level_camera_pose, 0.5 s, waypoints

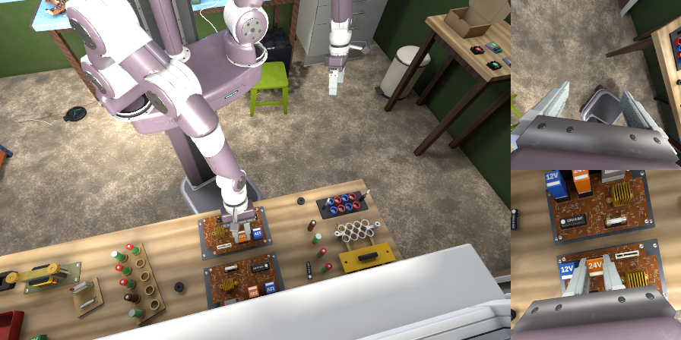R -49 794 234, 9 90 -42, -97 -1 -23, 27. L 310 680 791, 13 95 -27, -45 -18 -88, 94. Base. Camera 852, -1 86 51, 100 1 0
R488698308509590458403499477027 L577670448513595473455482412094 B500500500

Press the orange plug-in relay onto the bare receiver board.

R488702309509591459403499477000
